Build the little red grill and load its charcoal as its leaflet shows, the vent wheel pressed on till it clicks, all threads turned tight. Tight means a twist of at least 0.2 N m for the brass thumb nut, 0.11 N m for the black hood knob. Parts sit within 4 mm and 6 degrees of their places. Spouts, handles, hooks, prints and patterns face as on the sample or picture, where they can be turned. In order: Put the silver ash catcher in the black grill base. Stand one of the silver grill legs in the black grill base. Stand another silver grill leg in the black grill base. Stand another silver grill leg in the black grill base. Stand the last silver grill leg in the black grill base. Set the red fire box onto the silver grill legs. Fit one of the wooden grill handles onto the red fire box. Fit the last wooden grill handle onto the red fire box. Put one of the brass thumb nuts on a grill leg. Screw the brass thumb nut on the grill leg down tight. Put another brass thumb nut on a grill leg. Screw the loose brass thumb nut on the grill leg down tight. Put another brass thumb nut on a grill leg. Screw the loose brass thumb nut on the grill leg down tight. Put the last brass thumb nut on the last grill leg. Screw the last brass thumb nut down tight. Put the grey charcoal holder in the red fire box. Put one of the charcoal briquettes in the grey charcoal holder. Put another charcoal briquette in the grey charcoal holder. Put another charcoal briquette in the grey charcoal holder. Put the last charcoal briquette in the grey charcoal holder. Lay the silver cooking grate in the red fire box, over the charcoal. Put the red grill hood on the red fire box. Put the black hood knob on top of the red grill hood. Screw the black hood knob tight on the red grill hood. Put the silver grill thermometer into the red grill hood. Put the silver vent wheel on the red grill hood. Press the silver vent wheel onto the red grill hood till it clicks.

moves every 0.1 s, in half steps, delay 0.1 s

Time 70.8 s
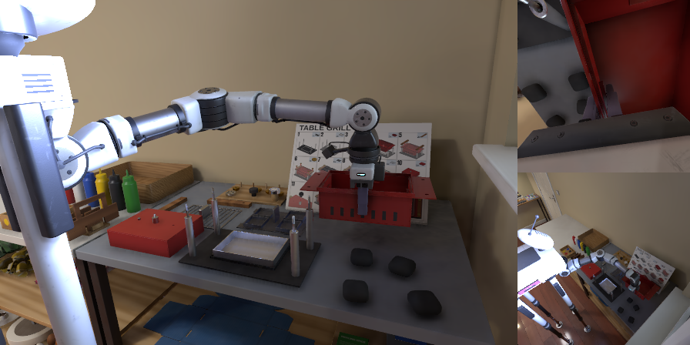C516 R555578428504600506538493592012e466512454

R425400513
R418404509
R409414503e426458539
R404420495e428476540
R399434486e425476537
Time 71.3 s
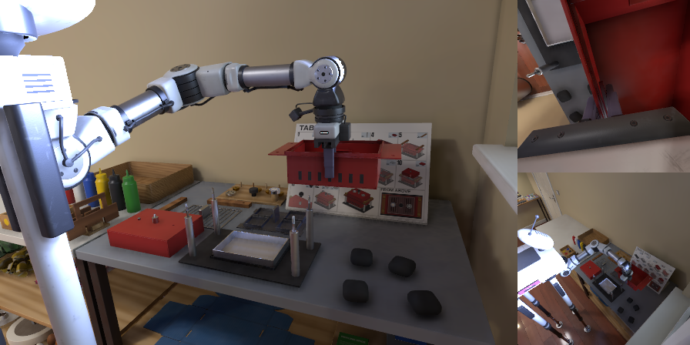C516 R537558430504600506539493592012e452502462

R396444477503502499500e423466530
R390460469
R389474460504502499500e434490525
R389490455e445514527
R392506452
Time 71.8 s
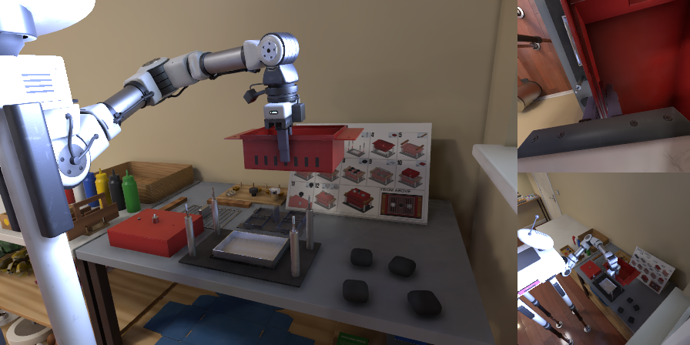C516 R511547424504600506539493592012e434497471

R399528455
R409550456504502499500
R427576467
R443592475
R464598483503502499500
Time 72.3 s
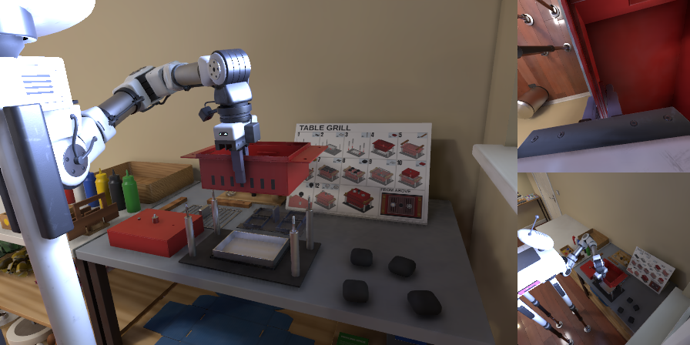C516 R486560413503600506540493591012e423504477

R480590491
R491570497
R496544499
R498516499
R500500500
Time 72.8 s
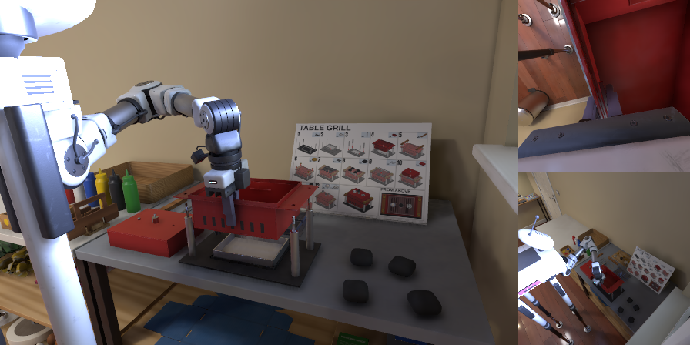C516 R482579411503600505541495591012e424511479

hold
hold
R499494502508500496500
hold
hold
